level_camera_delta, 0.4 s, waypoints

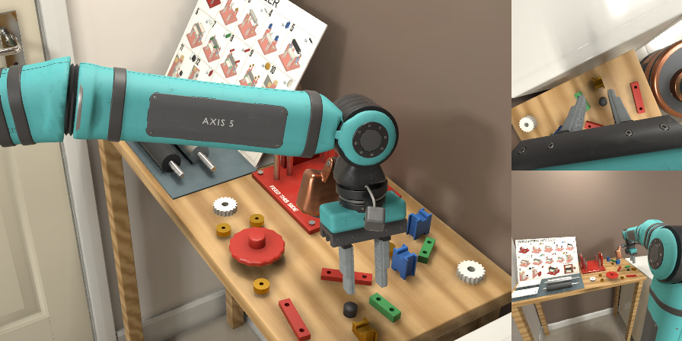R 154 752 809, 8 96 -25, -95 0 -30, 39. Base. Camera 837, 0 57 82, 100 0 0

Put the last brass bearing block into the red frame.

R500523480495488498500 B500500500
